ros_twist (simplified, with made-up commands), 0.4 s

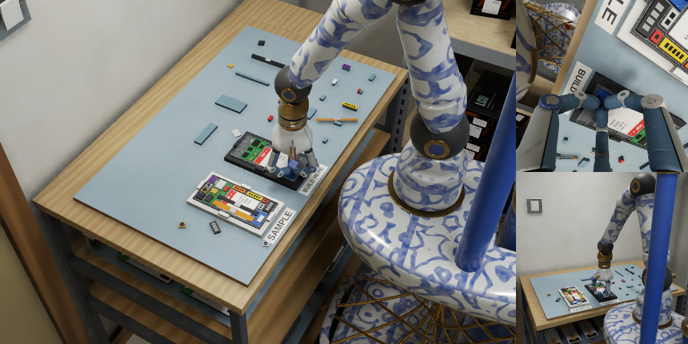R 349 40 32, 0 1 -100, 99 -13 0, 9, tips 0 -13 133, 11 6 133, -11 6 133. Base. Camera -15 966 1120, 29 -61 -74, -91 -40 -3

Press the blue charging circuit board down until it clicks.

twist: {linear: {x: 0.000, y: 0.000, z: -0.034}, angular: {x: 0.00, y: 0.00, z: 0.00}}
gripper: {position: 0.010}
thumb: {thumb_x: 0.000, thumb_y: 0.000, thumb_z: 0.000}
index: {index_x: 0.000, index_y: 0.000, index_z: 0.000}
middle: {middle_x: 0.000, middle_y: 0.000, middle_z: 0.000}
cmd_vel: {linear: {x: 0.000, y: 0.000}, angular: {z: 0.000}}
